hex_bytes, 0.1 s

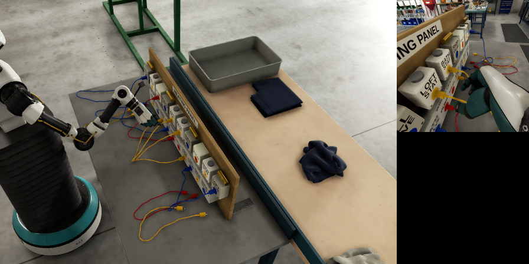R -154 1292 1303, 59 77 26, 40 0 -92, 15, tips 15 26 124, 15 68 126, 6 43 73, -10 41 65, -22 40 57. Base. Camera 1506, 3 72 69, 100 -4 0

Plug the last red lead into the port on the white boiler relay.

7F57FD7E78127F17F4D8F80080080080080080080080080080080080080C7FF808800800800
